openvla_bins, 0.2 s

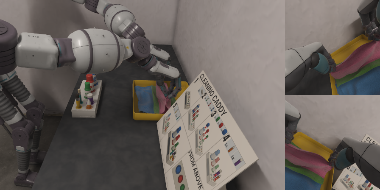R 114 -7 944, 10 83 55, 99 -10 -4, 0, tips 21 50 153, 32 63 155, 7 62 154. L 98 -101 1119, 10 84 54, -99 10 3, 0, tips 20 -49 154, 30 -63 155, 6 -61 154. Base. Camera 611, 6 -84 -54

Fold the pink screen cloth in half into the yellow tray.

133 130 130 128 128 128 0 128 128 128 128 128 128 128 128 128 133 130 129 128 128 128 0 128 128 128 128 128 128 128 128 128 128 128 128
